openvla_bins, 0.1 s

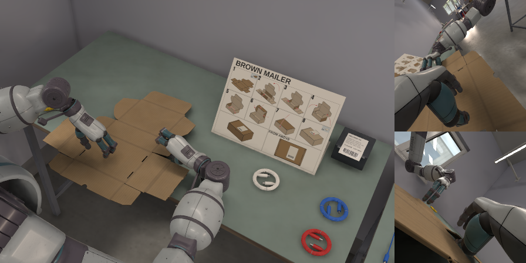R -113 54 1595, -46 -7 88, -52 -79 -34, 38, tips 21 29 153, 30 87 155, 6 87 154. L -355 61 1584, 2 61 79, -91 -31 27, 57, tips 22 -19 154, 30 -96 155, 6 -97 155. Base. Camera 2053, 3 -69 -72

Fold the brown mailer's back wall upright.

128 128 128 128 128 128 80 128 128 128 128 128 128 128 128 128 131 130 138 127 130 130 121 128 128 128 128 128 128 128 128 128 128 128 128
